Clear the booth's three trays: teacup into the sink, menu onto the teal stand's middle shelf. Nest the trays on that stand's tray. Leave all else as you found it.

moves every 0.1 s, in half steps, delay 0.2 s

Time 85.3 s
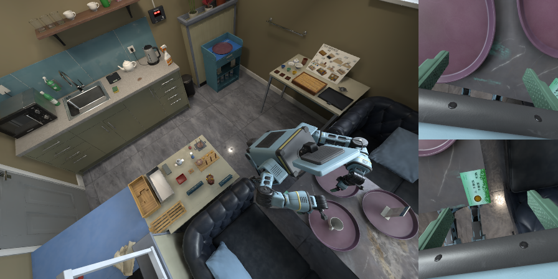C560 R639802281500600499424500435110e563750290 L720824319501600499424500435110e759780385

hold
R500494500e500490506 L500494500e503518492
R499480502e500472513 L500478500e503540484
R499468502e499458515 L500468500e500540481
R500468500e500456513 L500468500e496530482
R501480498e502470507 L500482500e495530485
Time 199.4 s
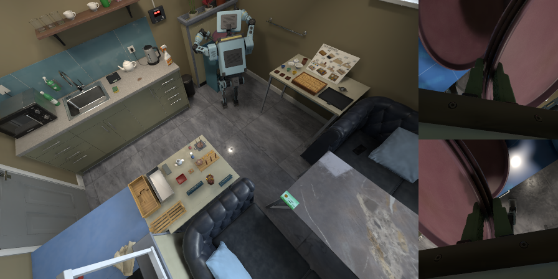C560 R561800919475597495595525517015e624772868 L483827904574565514565424511014e420813825

R494594504494496528500e541564498 L500526506495496513500
R492592504494496528500e533562497 L500526506497496514500
R490594503495496526500 L502532505498496512500
R488594504496498524500 L501540509499498510500
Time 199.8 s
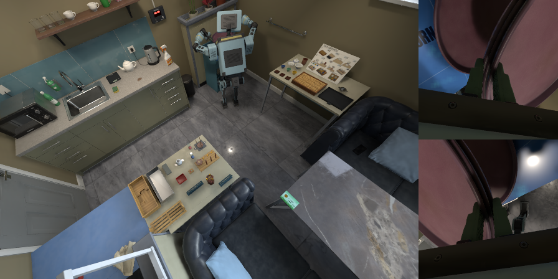C560 R562816921462592493591539517015e633784868 L481832905565575512574434513014e422810827

R485594505495498520500 L500550513498498506500
R482586509497498514500 L497560514
R478578507 L495566515502496494500
R482572504e483536507 L498568512
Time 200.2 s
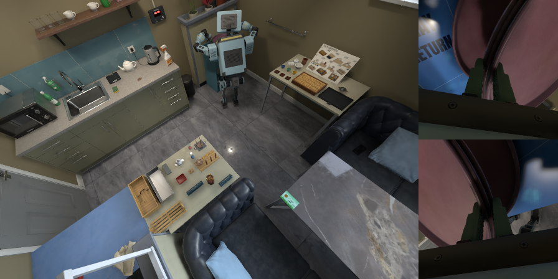C560 R562837923449586490584552516015e637798868 L480841906554584510582445515014e424811830

R485568499e485532505 L501564509
R491552497e491528501 L507550505
R491534495e493522502 L508532503
R491514495500496506500 L508512503
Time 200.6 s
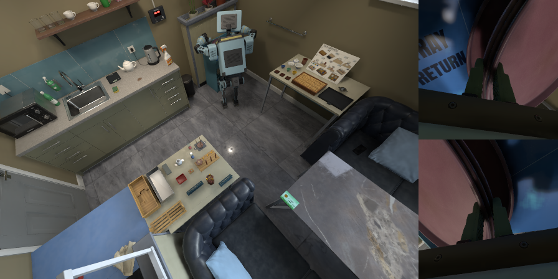C560 R560857926447584490583554515015e633806869 L477858909552585510583447515015e426818829

hold
hold
hold
hold
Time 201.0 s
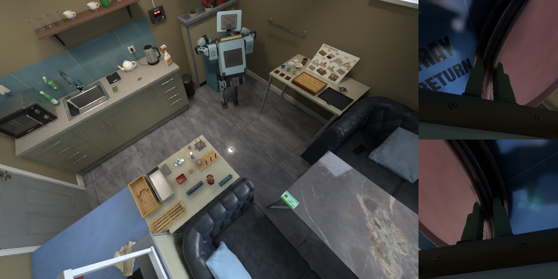C560 R560862926447584490583554516015e633808869 L477863909552585510583447515015e427820829

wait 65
R492496493
R494498494 L509494503
R496500494 L513496505
R497500497 L513498505
R495502496 L513500505
R494504494 L509502503
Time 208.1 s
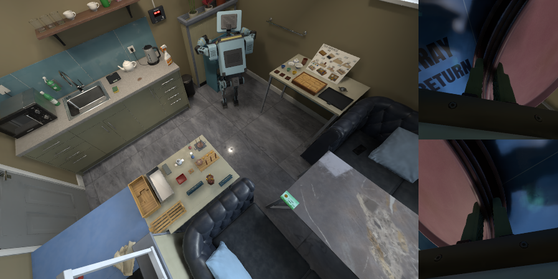C560 R560863926447584490583554516015e633808869 L478864909552585510583447515015e427820829

R492504493 L508502503
R491506495 L508504503
R491506495 L508504501
R492506493 L508504501
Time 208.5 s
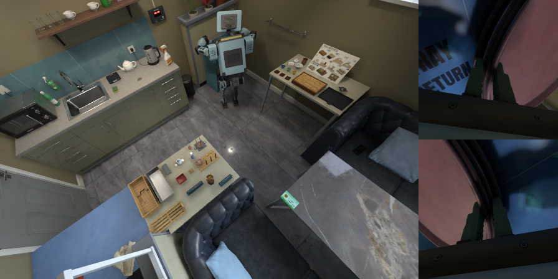C560 R561864926447584490583554516015e633809869 L478866909552585510583447515015e428821830

R492506493 L508504503
R492506493 L508504503e498502499
R491506495 L508504503
R489506494 L508502503
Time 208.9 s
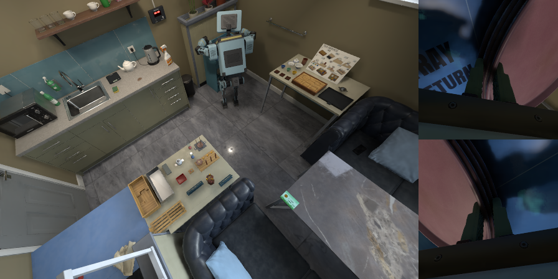C560 R561866926447584490583553516015e633811868 L478868909552585510583447515015e428822829

R489510494 L508506503
R500500500500500500500 L500500500500500500500
hold
hold
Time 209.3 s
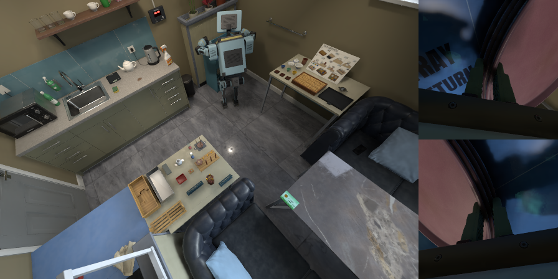C560 R561867926447585491583553516015e632811868 L478869909552585510583447515015e428822830

hold
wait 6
R501500498499500502514 L501500498499498497514
hold
R501500498
